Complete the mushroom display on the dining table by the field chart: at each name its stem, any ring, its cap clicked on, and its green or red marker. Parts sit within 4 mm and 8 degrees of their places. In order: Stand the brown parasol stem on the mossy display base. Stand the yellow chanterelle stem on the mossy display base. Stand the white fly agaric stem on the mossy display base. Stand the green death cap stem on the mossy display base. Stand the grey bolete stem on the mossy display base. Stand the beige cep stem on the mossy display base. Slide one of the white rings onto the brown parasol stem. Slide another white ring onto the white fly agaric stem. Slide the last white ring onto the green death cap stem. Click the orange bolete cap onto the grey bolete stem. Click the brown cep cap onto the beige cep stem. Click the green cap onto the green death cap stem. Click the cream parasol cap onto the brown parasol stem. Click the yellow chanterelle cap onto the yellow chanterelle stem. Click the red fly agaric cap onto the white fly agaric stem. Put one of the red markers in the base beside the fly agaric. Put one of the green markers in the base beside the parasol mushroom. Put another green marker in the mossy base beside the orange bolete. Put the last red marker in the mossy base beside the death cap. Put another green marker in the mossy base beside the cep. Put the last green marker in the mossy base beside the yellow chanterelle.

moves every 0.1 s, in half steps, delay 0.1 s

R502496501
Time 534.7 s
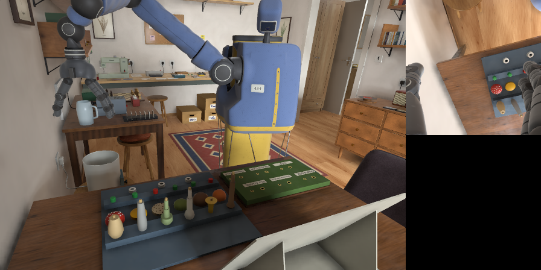C521 R399557452500600500600500506152t500408677i515590678m485590678e419448560

R502494501
R503488503e497498495
R503480503e497490495
R502472501e496480493
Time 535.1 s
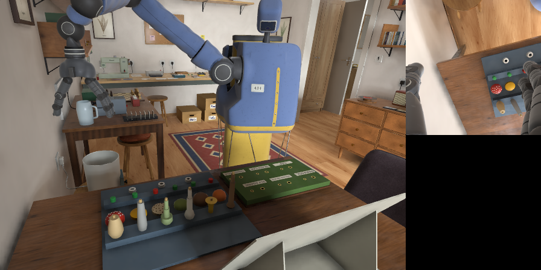C521 R399555452500600500600500506152t500408677i515590678m485590678e419446561

R502466501e496474493
R502458501e496468493
R503450503e499464494
R503444503e501460496
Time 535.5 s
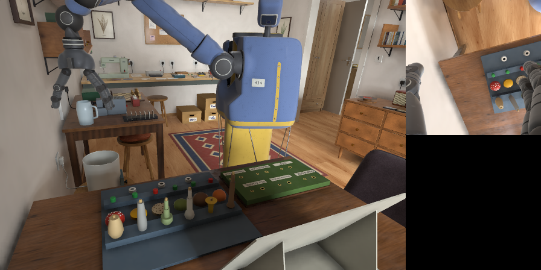C521 R399547452500600500600500506152t500408677i515590678m485590678e419439560

R503446503e501460494
R502454501e498464492
R500458502e496466493
R500458502e496466493
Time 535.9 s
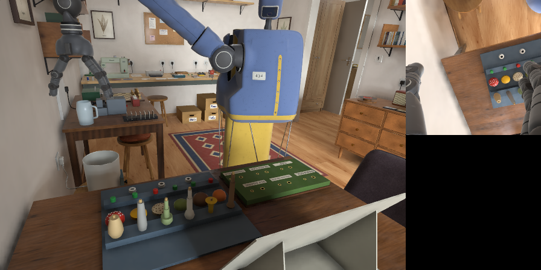C521 R399537452500600500600500506152t500408677i515590678m485590678e420429561

R503456503e496464493
R503454503e496462493
R503450503e496460493
R502452501e498460492
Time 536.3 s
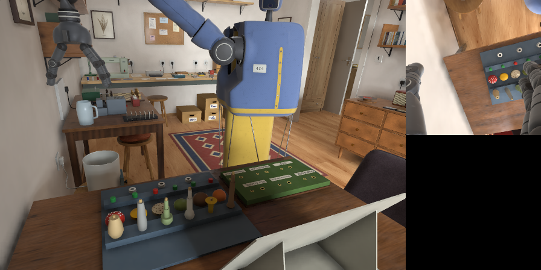C521 R399528452500600500600500506152t500408677i515590678m485590678e419420561

R502454501e496464493
R503454503e496464493
R503452503e499462494
R503456503e498464492
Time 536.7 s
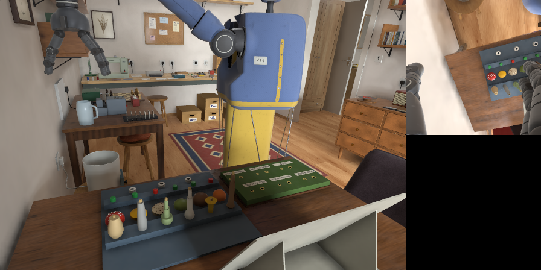C521 R399518452500600500600500506152t500408677i515590678m485590678e420410561

R502456501e496466493
R502456501e496466493
R502456501e496466493
R503456503e496466493
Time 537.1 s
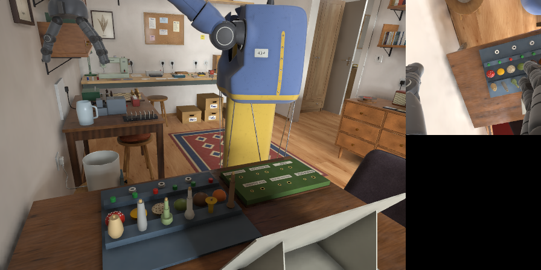C521 R399510452500600500600500506152t500408677i515590678m485590678e419402561

R503456503e496464493
R503456503e496464493
R503456503e498464492
R503454503e498464492
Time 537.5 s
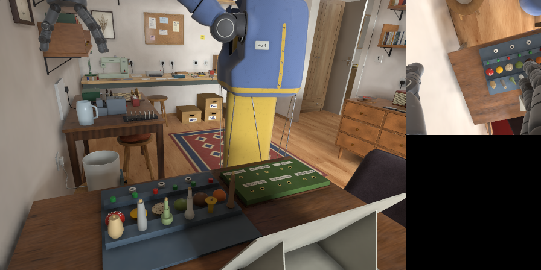C521 R399501452500600500600500506152t500408677i515590678m485590678e419393561

R503456503e496466493
R502454501e496464493
R502452501e498462492
R503454503e498464492
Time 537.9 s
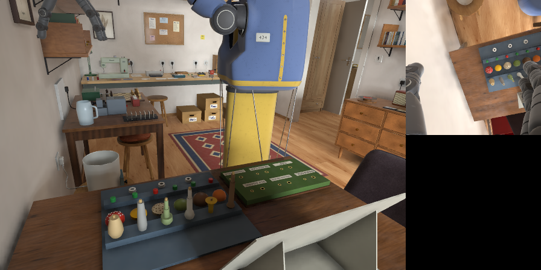C521 R399491452500600500600500506152t500408677i515590678m485590678e419383561

R503458503e496466493
R503456503e496464493
R502456501e496464491
R503462503e494468491
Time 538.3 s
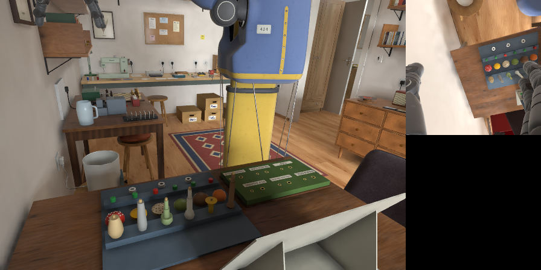C521 R399483452500600500600500506152t500408677i515590678m485590678e419374561

R503470503e494474491
R503480503e494486493
R503488503
hold
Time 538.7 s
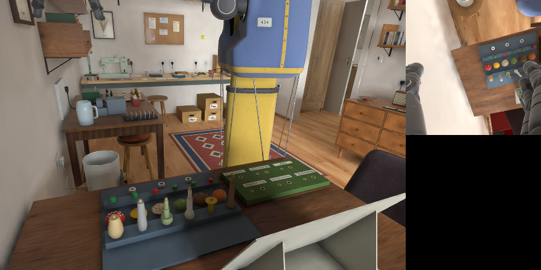C521 R399479452500600500600500506152t500408677i515590678m485590678e419370561

hold
hold
hold
B497496505
B493489515
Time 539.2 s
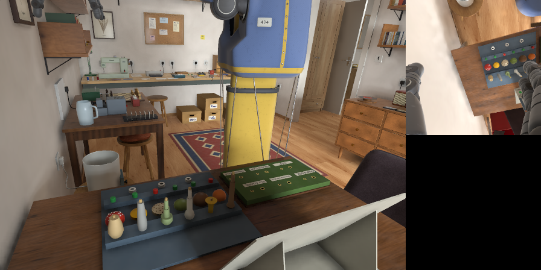C521 R399478451500600500600500507152t500408677i515590678m485590678e418370560

B489481525
B485475533
B482469539
B480465545
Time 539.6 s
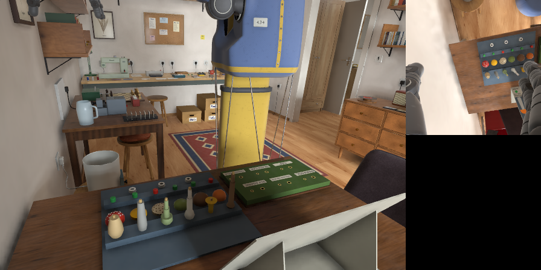C521 R403479440500600500599500516152t500408677i515590678m485590678e412370550

B479463547
R508494501 B479463548
B481465545
B482469540
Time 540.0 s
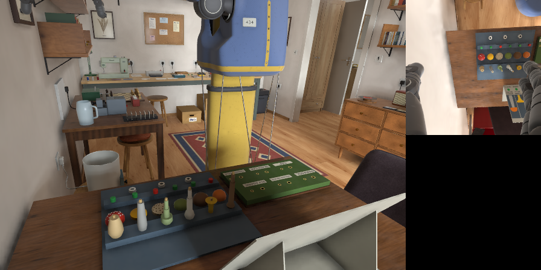C521 R411479423500600500596500530152t500408677i515590678m485590678e406370533

B485474534
B489481525
B493489514
hold
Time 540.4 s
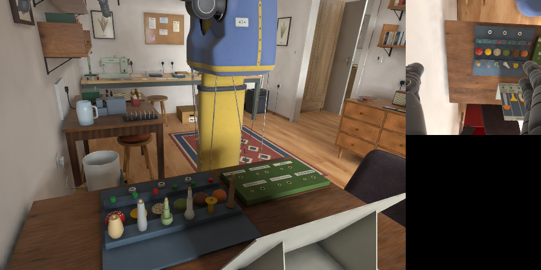C521 R417479415500600500593500537152t500408677i515590678m485590678e403369524

hold
hold
hold
hold
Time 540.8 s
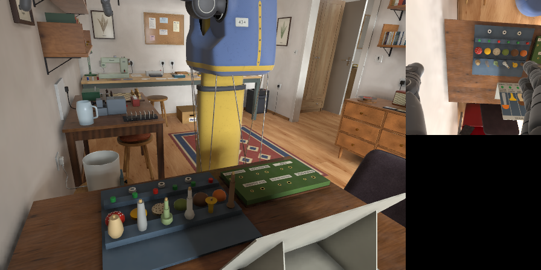C521 R418478415499600500593501537152t500408677i515590678m485590678e403370524

E496500
R502496504 E485500
E473499
E471499
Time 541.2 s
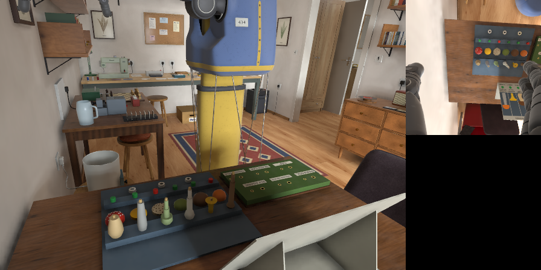C521 R417478415500600500593500537152t500408677i515590678m485590678e403370524

hold
hold
hold
hold
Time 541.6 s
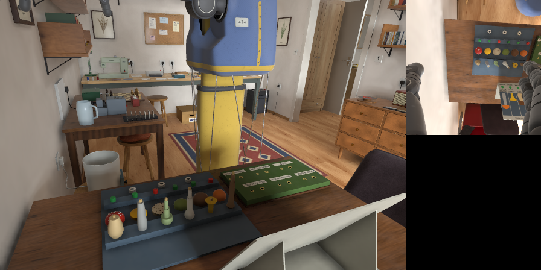C521 R418478415500600500593500537152t500408677i515590678m485590678e403370524

hold
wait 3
R500496504
R498498506
R496498506
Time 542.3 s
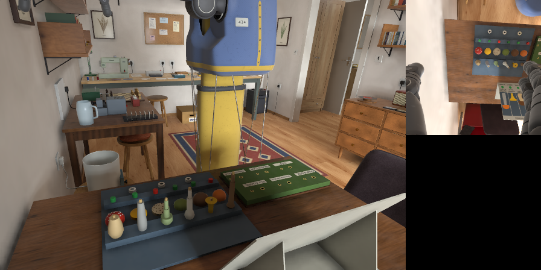C521 R417478415500600500593500537152t500408677i515590678m485590678e403370524

R494498506
R494500506498498500500
R492502508
R488502510
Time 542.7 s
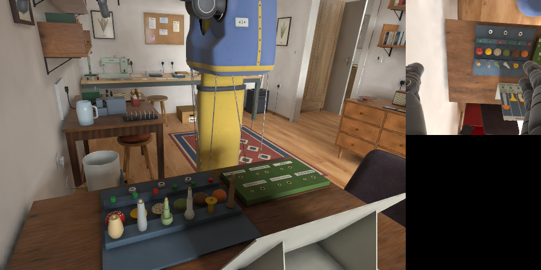C521 R415479415500600499593501538152t500408677i515590678m485590678e401370526

R486502510
R486504510498498500500e482520503
R484506510
R480508513498498500500
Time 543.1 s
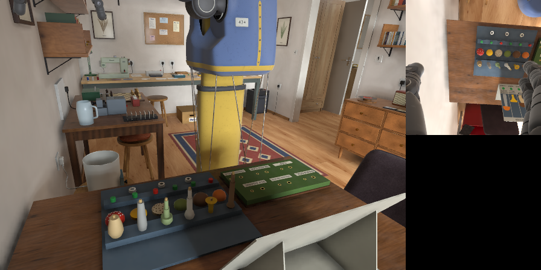C521 R412481417500600498592501539152t500408677i515590678m485590678e398373528

R480506513
R482508515498498500500e480522507
R482510515498498500500e476528507
R478514515498498500500e476528509
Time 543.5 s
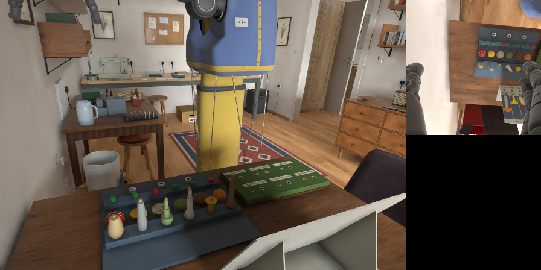C521 R407484419500600497592501540152t500408677i515590678m485590678e394376531

R476514515498496500500e478526509
R478516515498496500500e476526509
R480518517498496502500e476528509
R480518517498496502500e476530509
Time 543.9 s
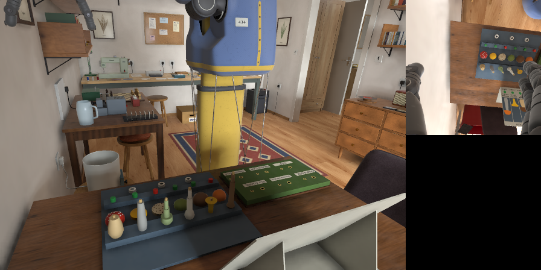C521 R402488422500600495590502543152t500408677i515590678m485590678e389381535

R480522517498496500500e474536509
R482524515498494500500e474536509
R482526515498494500500e476536509
R484526514498494500500e476538509
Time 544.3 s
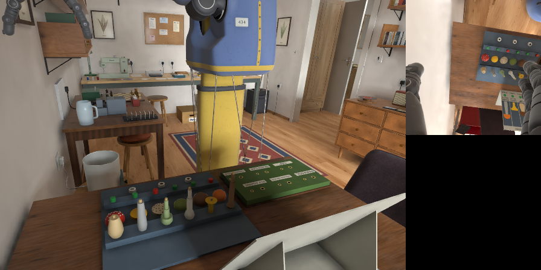C521 R398494424501600494589502546152t500408677i515590678m485590678e384388538

R486528516498494500500e474542509
R488530514498492500500e474542509
R490532514498492500500e476544505
R492534512498492500500e476546505
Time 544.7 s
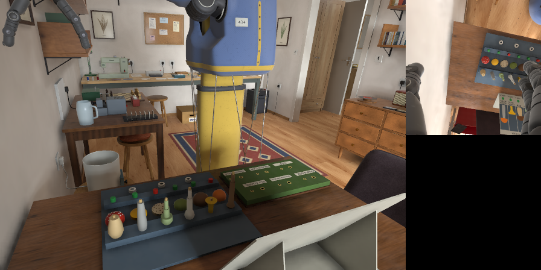C521 R395501427502600492586503551152t500408677i515590678m485590678e378395541

R496536512498490500500e476550503
R496536510498490502500e478548503
R500538508498490500500e480548501
R504538508498490500500e480554499
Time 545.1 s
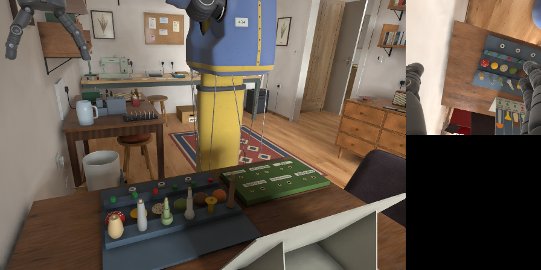C521 R394510428502600491582503557152t500408677i515590678m485590678e374405543

R508538506496488500500e480556499
R512540504496488502500e482556495
R514540502498488502500e486554488
R518540499498486500500e488554488
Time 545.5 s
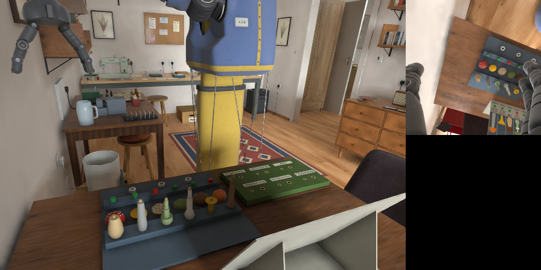C521 R396519428502599489576505564152t500408677i515590678m485590678e370415543

R522538499498486500500e488556490
R526540501498486500500e490554488
R532542503500486498500e492552486
R538542505500488496500e494552484
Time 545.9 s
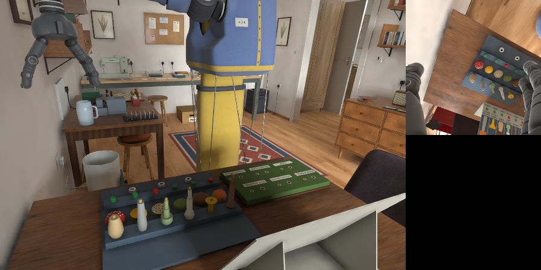C521 R401529428505599489569505572152t500408677i515590678m485590678e368426541

R542544507502488496500e495552482
R544542507502488494500e499548478
R548542509504488494500e499548478
R552540506504488494500e501544476
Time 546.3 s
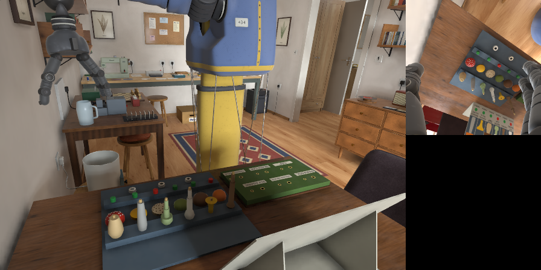C521 R410539428509599491562501578152t500408677i515590678m485590678e367436538

R556538506502488494500e503542476
R558536506502486494500e503544476
R558532504502486494500e505540474
R560532502502486494500e509538468
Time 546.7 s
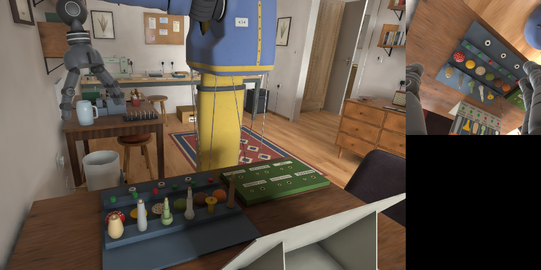C521 R423547429514599494554497584152t500408677i515590678m485590678e368445533

R560528502502484496500e509534468
R562524502502484496500e509532466
R560522504502484496500e513530466
R562518502502484496500
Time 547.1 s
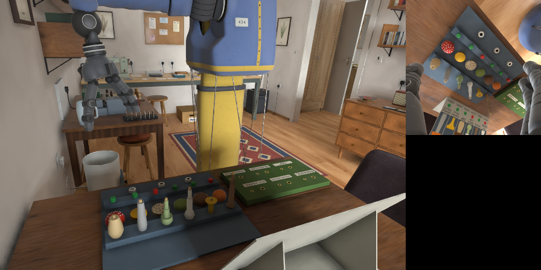C521 R436554429518598498543494590152t500408677i515590678m485590678e370452526

R560516502500484496500
R560514502500484498500
R560512502500484498500
R560510502500482498500
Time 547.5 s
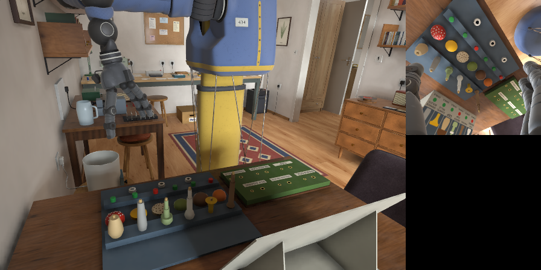C521 R449558429520598501532493595152t500408677i515590678m485590678e374456518

R558508500500482498500
R554504500500484500500
R552502500500484500500
R552500500498484500500
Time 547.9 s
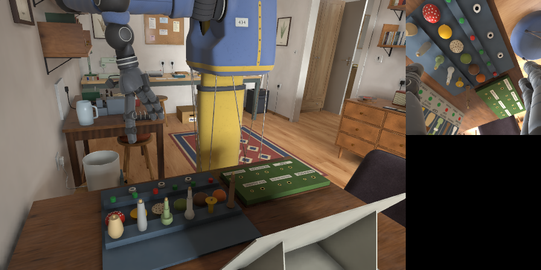C521 R460560428520598503519493598152t500408677i515590678m485590678e378461510

R550498503498484500500
R546496503498484502500e519494465
R544496501498484502500
R548492501498482502500e523470459
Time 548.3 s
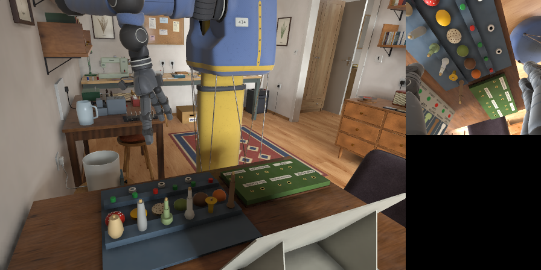C521 R470560428519598504508494599152t500408677i515590678m485590678e382462504

R548492501498482502500
R544490501498482502500
R542490501498484504500
R534492503498486504500
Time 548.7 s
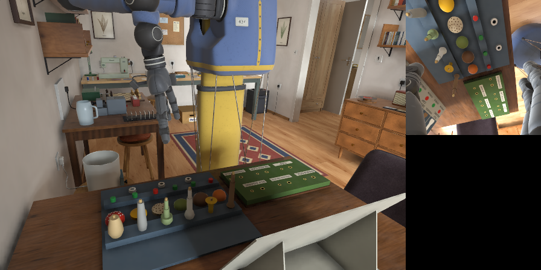C521 R478558427516599505496495600152t500408677i515590678m485590678e387459497

R530490501498486504500e519470471
R526488501498486504500e519454471
R526484499496486504500
R528484501496484506500e523462471
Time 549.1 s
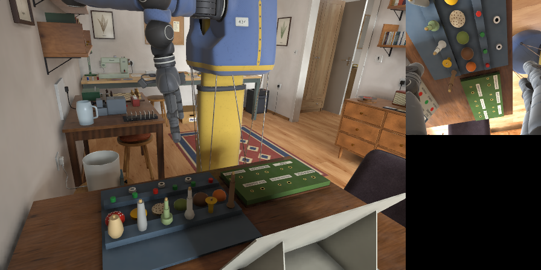C521 R484557427513599505487497599152t500408677i515590678m485590678e391454491

R524484501496488504500
R520488501498490504500e517484481
R516488502498490504500e519484481
R514486500498490504500e516482484
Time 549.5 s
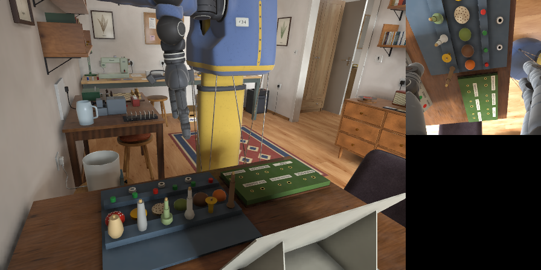C521 R488555426509599504478498598152t500408677i515590678m485590678e395449487

R512486502498490504500e514480486
R512488502498492504500e516480486
R512488502498492504500e514484488
R510486500498492504500e514488488
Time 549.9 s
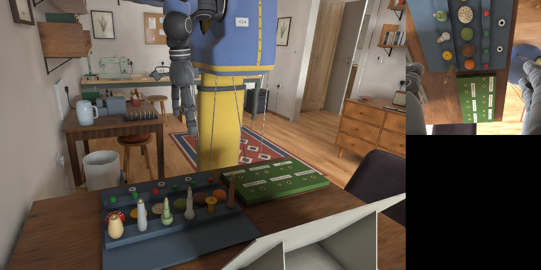C521 R490553426506600503472499596152t500408677i515590678m485590678e398445484

R508486500496494504500e510484492
R506490502498494504500
R506488502498494504500
R506488500498494504500e506488494
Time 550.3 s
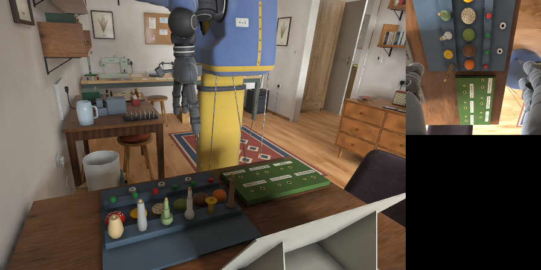C521 R491550425503600502467500594152t500408677i515590678m485590678e400442482

R504490502e506486496
R504490502498496502500e506490496
R504492502498496502500e506494496
R504492502498496502500e506494496
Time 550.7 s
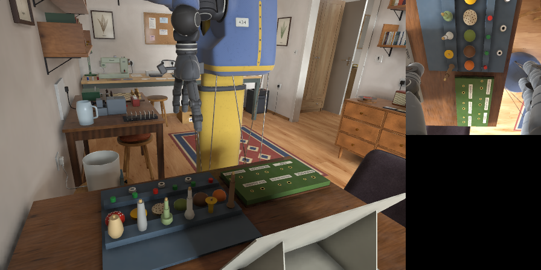C521 R492549425502600501464500593152t500408677i515590678m485590678e402439481

R502492502e504496498
R502492502500498502500
hold
R502496502
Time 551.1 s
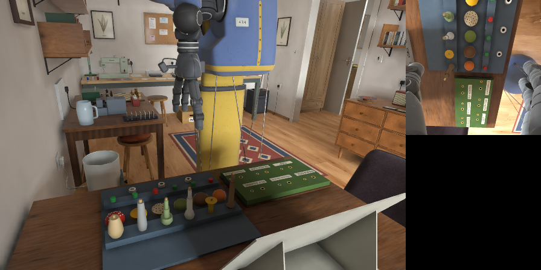C521 R492548425500600500462500593152t500408677i515590678m485590678e403437480

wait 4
R502496504
R502494506
R502492506
R502494504
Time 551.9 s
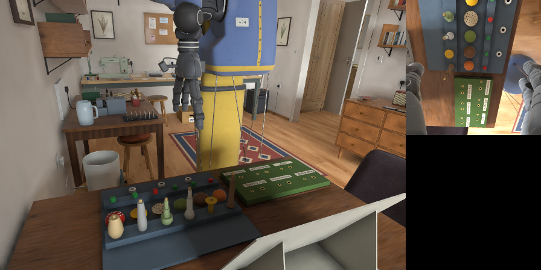C521 R492548425500600500463500593152t500408677i515590678m485590678e402437480

hold
hold
R504498502t500507500i500494500m500494500
R506498502t500512500i500488500m500488500
R508500500t500511500i500489500m500489500
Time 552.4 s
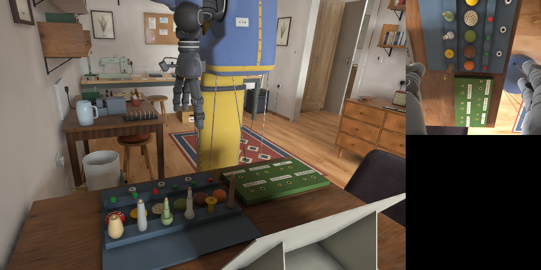C521 R493548425500600501463500593146t500415677i515584679m485584679e403437479

R512502500t500509499i500490499m500490499
R516504498t500507499i500489499m500490499
R518504495t500506500i500489500m500489500
R520504495t500506500i500488500m500488500
